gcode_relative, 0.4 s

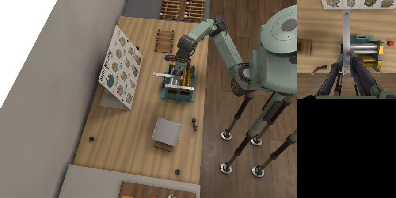R 598 26 217, 13 0 -99, -1 -100 0, 17. Base. Camera 583 918 1387, 10 -52 -85, -99 -16 -2

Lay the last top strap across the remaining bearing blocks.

G91 G1 X-38.9 Y-86.1 Z-15.4 A0.0 B0.0 C0.0 S0.3
